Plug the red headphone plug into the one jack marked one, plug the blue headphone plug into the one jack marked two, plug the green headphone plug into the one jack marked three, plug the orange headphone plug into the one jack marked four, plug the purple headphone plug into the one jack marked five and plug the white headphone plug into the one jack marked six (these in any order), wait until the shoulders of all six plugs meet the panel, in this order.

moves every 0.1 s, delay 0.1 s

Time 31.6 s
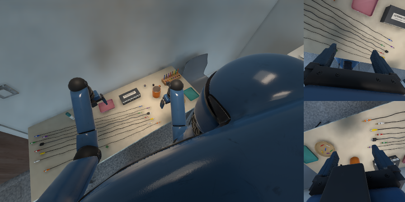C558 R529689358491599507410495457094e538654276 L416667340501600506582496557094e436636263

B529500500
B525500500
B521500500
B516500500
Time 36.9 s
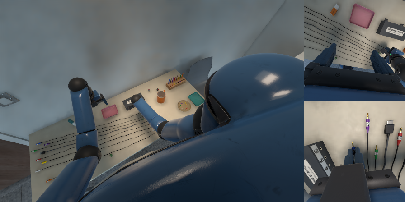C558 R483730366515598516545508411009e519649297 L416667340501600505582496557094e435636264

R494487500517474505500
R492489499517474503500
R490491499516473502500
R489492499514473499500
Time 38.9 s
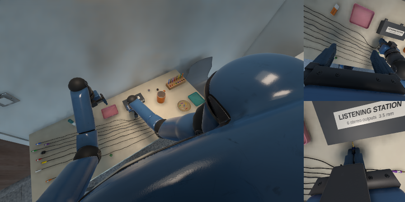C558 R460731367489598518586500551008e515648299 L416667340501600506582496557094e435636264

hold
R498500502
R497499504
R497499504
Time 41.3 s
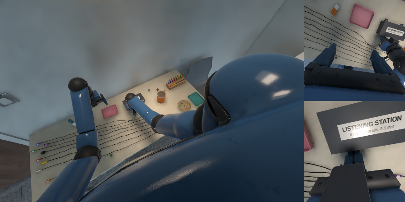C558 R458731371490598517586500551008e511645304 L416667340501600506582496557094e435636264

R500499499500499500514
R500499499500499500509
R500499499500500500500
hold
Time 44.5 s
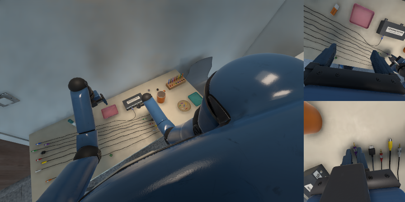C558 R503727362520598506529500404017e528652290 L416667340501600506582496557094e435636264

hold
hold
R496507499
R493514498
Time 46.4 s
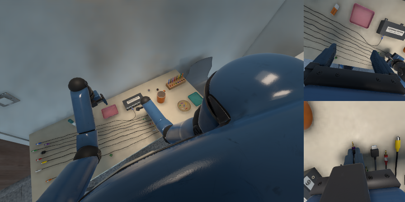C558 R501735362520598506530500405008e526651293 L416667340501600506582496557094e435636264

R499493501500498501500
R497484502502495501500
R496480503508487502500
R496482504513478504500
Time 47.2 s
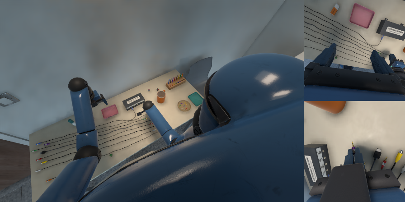C558 R497725365504593537567525430008e534654278 L416667340501600506582496557094e434636264

R489493507514473496500
R488494507511472494500
R487496507507472491500
R487499507503472489500
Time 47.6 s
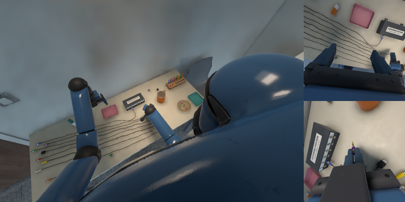C558 R492722368491584553591529469008e539654270 L416667340501600506582496557094e435636264

R487501507498472488500
R487501507493473487500
R486503507490473487500
R487505507489474487500
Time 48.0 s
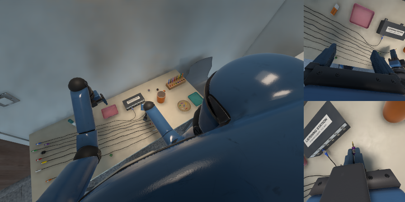C558 R486722371486589544599511509008e535654276 L416667340501600506582496557094e435636264

R488507507488474488500
R488509508487475490500
R490513508490481493500
R492515508494488496500
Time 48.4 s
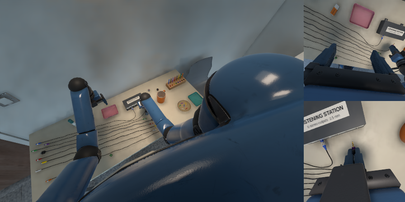C558 R481726374489597522590500544008e527652291 L416667340501600506582496557094e435636264

R494512509497494499500
R494505509
R497501505
hold
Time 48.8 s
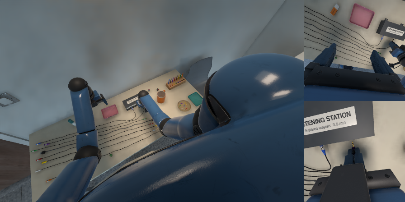C558 R478731378489598517586501551008e522648301 L416667340501600506582496557094e435636264

R500499501501500500500
hold
R500500500
R499500500
R498500502
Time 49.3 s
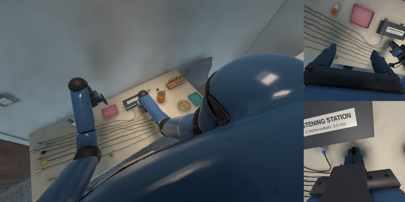C558 R478731378489598518586500551008e522648301 L416667340501600506582496557094e435636264

R497499504
R498499504
R498500504
R497501505
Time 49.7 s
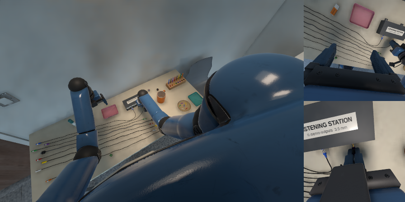C558 R477730380489598518586500551008e521647303 L416667340501600506582496557094e435636264

R498500504
R499500502
hold
hold
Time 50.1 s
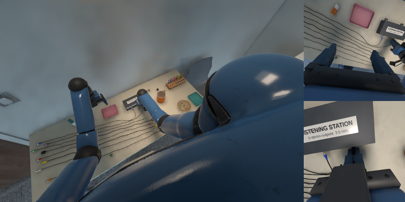C558 R476731381489598518586500551008e520647305 L416667340501600506582496557094e435636264

hold
R498500504
R495500508
R494500510
R493500512
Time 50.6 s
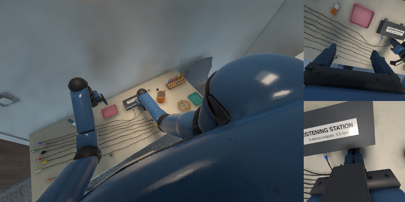C558 R476731382489598517586500551008e518646307 L415667340501600506582496557094e434636265

R494500510
hold
R495500510502500501500
hold
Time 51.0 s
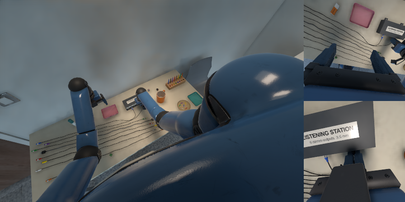C558 R475731384490598516586500551008e516644310 L415667340501600506582496557094e434636265

hold
R498500504
R500500500
R500500499
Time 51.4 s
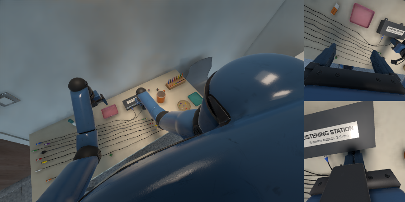C558 R475731383490598516586500551008e517645309 L415667340501600506582496557094e434636265

hold
hold
R500499500500500500514
R500499499500500500509
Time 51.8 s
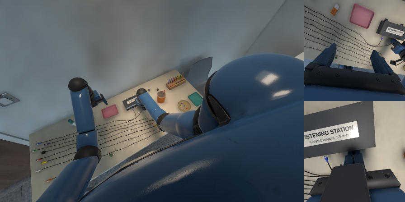C558 R476731382490598518586500551008e518646307 L416667340501600506582496557094e435636264

hold
hold
hold
hold
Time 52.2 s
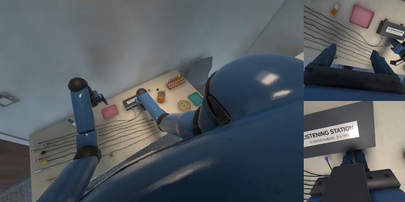C558 R476731382490598518586500551017e519646306 L416667340501600506582496557094e435636264

R500499500
R501492499
R502484496501502501500
R504480492505510504500
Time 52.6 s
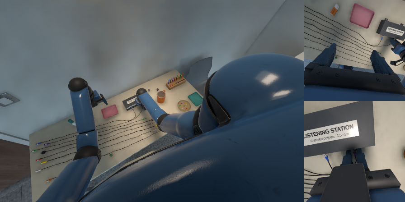C558 R476729382490598518586500551017e519646305 L416667340501600506582496557094e435636264

R506482487509519506500
R506488485511524509500
R506493485512525512500
R506497485511525513500
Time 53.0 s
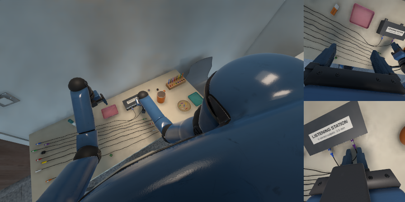C558 R478722377487594532596503529017e526651292 L416667340501600506582496557094e435636264

R506498485509526514500
R505499485506526514500
R505500485503526514500
R505501485499527512500
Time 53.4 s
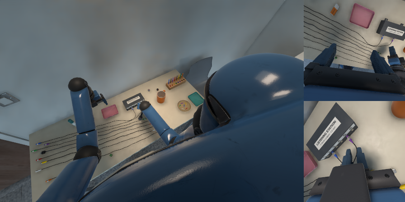C558 R480721371485586549597522492017e534654277 L416667340501600506582496557094e435636264

R505502484494527510500
R504503485490527508500
R505505485488527505500
R504505485486526502500
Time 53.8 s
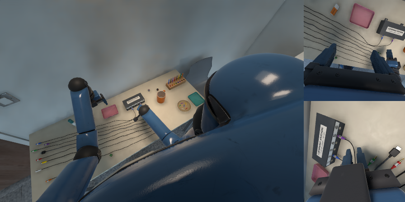C558 R482722364492587548582534453017e536654275 L416667340501600506582496557094e435636264

R504505485484525499500
R504505484483525496500
R503507483483525495500
R503507482486524494500
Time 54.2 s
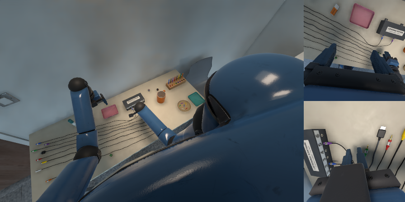C558 R484724357508596527556518419017e530654281 L416667340501600506582496557094e435636264

R503507482489521494500
R502504488493512496500
R501501496497504499500
hold
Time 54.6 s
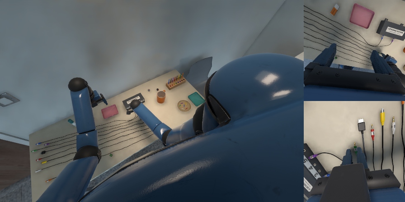C558 R486727350520598507531500405017e525652287 L416667340501600506582496557094e435636264

hold
R497507499
R494514498
R495516498
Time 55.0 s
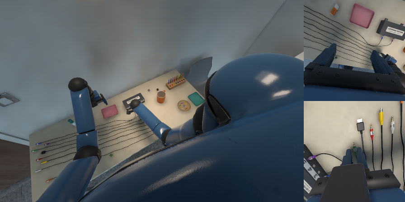C558 R485728350520598506530500405017e524652288 L416667340501600506582496557094e434636264

R498515499
R500512499
R500508499
R500504500
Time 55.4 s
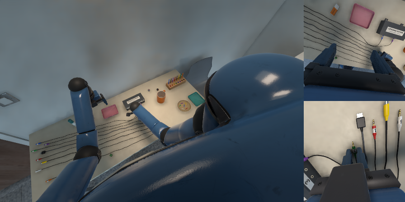C558 R484735350520598506531500405017e523651289 L416667340501600506582496557094e435636264

hold
R500501500500500500483
hold
hold
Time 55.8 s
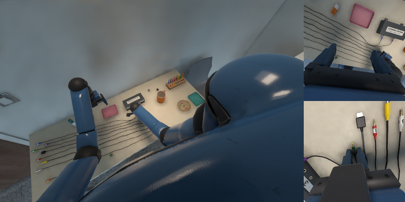C558 R484735350520598506531500405017e522651290 L416667340501600506582496557094e434636264

hold
hold
hold
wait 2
R500492501501499500500
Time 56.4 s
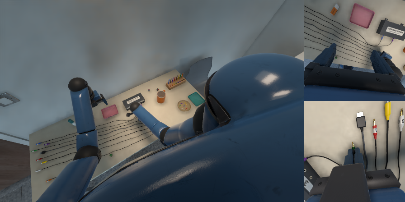C558 R484735350520598506531500405008e522651290 L416667340501600506582496557094e435636264

R499483503502496501500
R497481505507486504500
R497483505512478507500
R497486506515474507500
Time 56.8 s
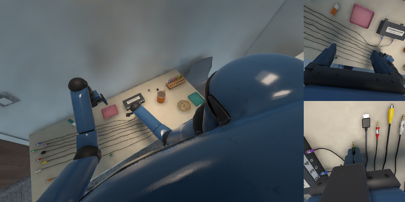C558 R483729351514598516544508411008e526652286 L416667340501600505582496557094e435636264

R496488507516474506500
R494489508517474504500
R493490509516474502500
R492493510514473498500
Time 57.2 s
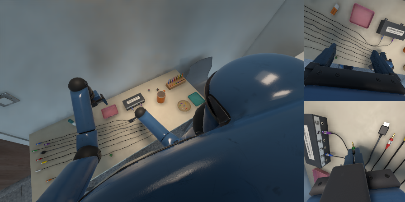C558 R480724355495591541573531439008e536654275 L416667340501600506582496557094e434636264

R491495511512472495500
R491496511509472492500
R491498510505472490500
R490500510500472488500
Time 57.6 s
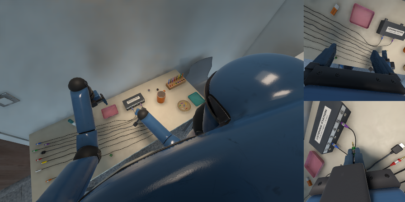C558 R477722359483585550593530480008e539654271 L416667340501600506582496557094e435636264

R489501511497473486500
R490503511493474485500
R490504510491474485500
R490506510489474486500
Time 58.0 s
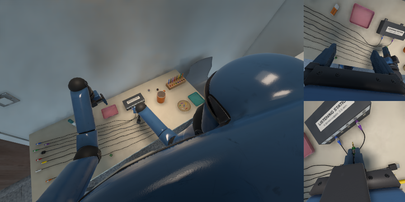C558 R472723364484591537598510519008e532654279 L416667340501600506582496557094e435636264

R491509509489475488500
R492513509492481492500
R493516509495488496500
R494512509497494498500
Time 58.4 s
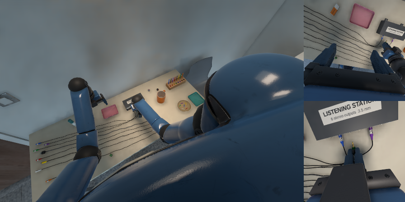C558 R468728368489597520588500548008e522650293 L416667340501600506582496557094e435636264

R494505509
R496501506
hold
hold
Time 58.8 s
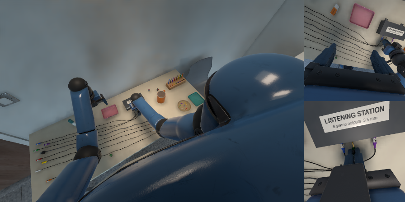C558 R466730371489598517586500551008e517648300 L416667340501600506582496557094e435636264

hold
hold
R500500501
R499500502
R498499503
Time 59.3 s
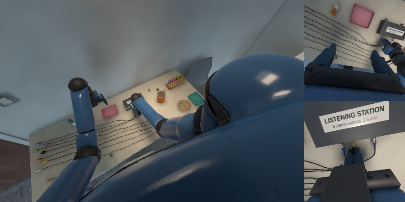C558 R466730371489598518586500551008e517648300 L416667340501600506582496557094e435636264

R497499504
R497500504
R497500504
R498500503
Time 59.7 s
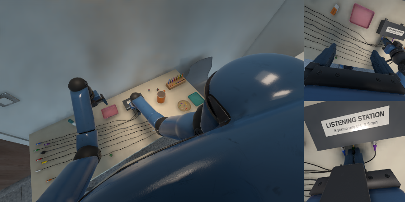C558 R465731373489598517586500551008e516647302 L416667340501600506582496557094e435636264

hold
R500500501
hold
hold
R498500505
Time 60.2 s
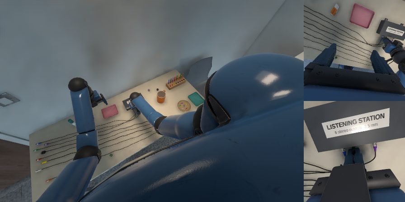C558 R465731374489598517586500551008e515646303 L416667340501600506582496557094e435636264

R495500508
R494500510
R493500512
hold
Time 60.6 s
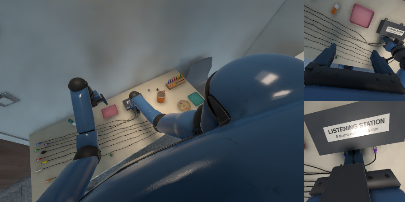C558 R463731376490598517586500551008e513645306 L415667340501600506582496557094e434636265

hold
hold
R498500503
R501500499
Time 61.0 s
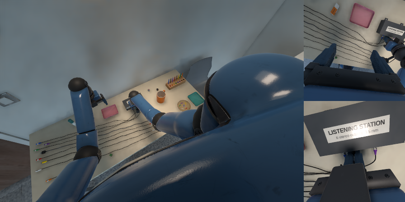C558 R463731376490598516586500551008e512644307 L415667340501600506582496557094e434636265

R501500498
hold
hold
hold
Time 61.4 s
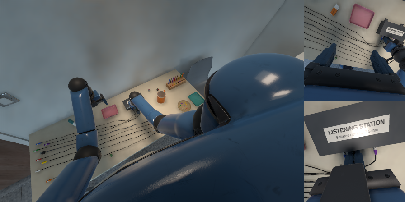C558 R464731375489598517586500551008e514645304 L416667340501600506582496557094e435636264

hold
R501500499500500500515
R501500498500500500509
hold
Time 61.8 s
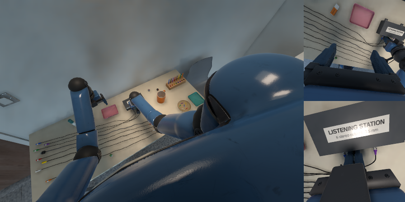C558 R464731375489598518586500551008e514645304 L416667340501600506582496557094e435636264

hold
hold
R500499500
hold
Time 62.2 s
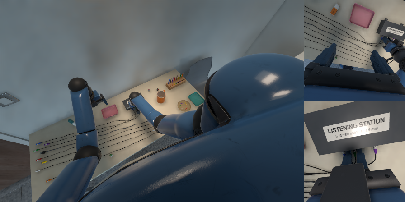C558 R464731375489598518586500551017e514645304 L416667340501600506582496557094e435636264

hold
R501495499
R502486497
R506481493503505502500
R512480488507514505500
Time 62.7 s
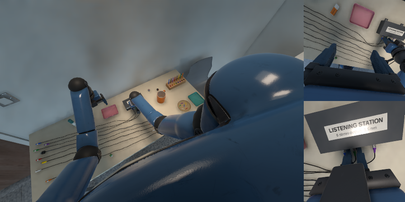C558 R464728374489598518586500551017e516646302 L416667340501600506582496557094e435636264

R518484483509522509500
R520490482511525512500
R520495483511526513500
R520497484510526514500
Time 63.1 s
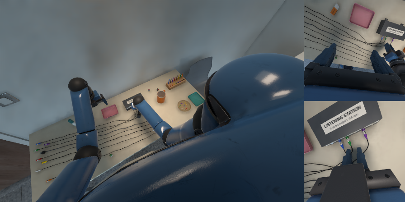C558 R471721368485593533597506525017e527653286 L416667340501600506582496557094e435636264

R519498484507526515500
R519499483504527514500
R519500483500528512500
R519502483496528511500
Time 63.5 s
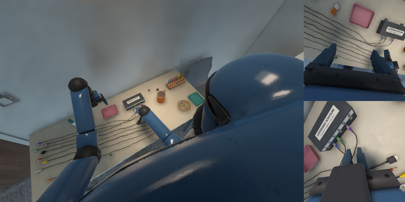C558 R479720361483585549596526487017e539654271 L416667340501600506582496557094e435636264

R518503483492528508500
R518504483489528504500
R517505483486527501500
R516506483484526499500
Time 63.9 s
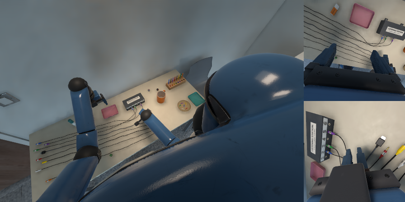C558 R488721354494589545578533446017e542654267 L416667340501600506582496557094e434636264

R516507482483526497500
R517508481483526495500
R518508481485524494500
R517508481488520494500
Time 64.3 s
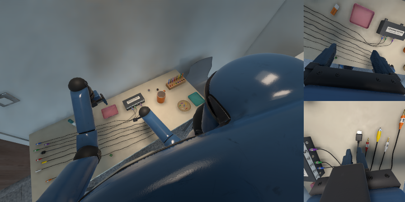C558 R495724346511597522550513415017e538654271 L416667340501600506582496557094e435636264

R512506486493514496500
R506503493497506498500
hold
hold
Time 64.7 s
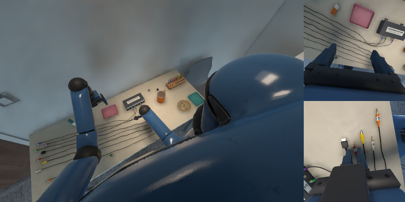C558 R500727340520598507531500405017e537654273 L416667340501600506582496557094e435636264

hold
R496507499
R493514498
R495516499
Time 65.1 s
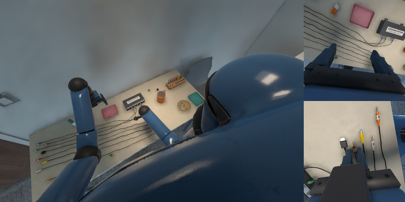C558 R499729339520598507532500405017e536654274 L416667340501600506582496557094e435636264

R498514500
R499512500
R500508499
R500504499
